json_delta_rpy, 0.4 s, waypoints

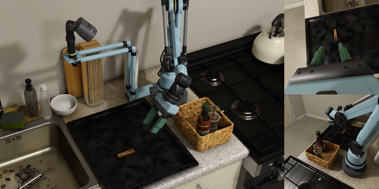R 230 -229 140, 2 -61 -79, -100 -3 0, 46. Camera 1357 -904 1383, -67 38 -64, 47 88 2

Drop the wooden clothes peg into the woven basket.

{"arm": {"position": {"x": -20.7, "y": -103.6, "z": -81.9}, "rotation": {"roll": -0.6, "pitch": 0.0, "yaw": -1.4}}}
